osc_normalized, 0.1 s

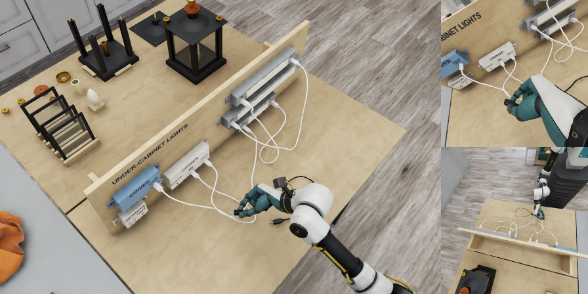R 496 -204 116, 32 73 -61, 74 -59 -31, 1, tips 16 35 124, 16 58 125, 7 45 63, -10 43 56, -22 42 51. Base. Camera 239 152 1058, 39 -41 -82, -73 -69 0

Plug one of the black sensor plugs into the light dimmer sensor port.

[-0.002, 0.003, 0.002, 0.000, 0.000, 0.000, 1.00, 0.000, 0.000, 0.000, 0.000, 0.000, 0.000, 0.000, 0.000, 0.000, 0.000, 0.000, 0.000, 0.000, 0.000, 0.000, 0.004, 0.108, -0.001]
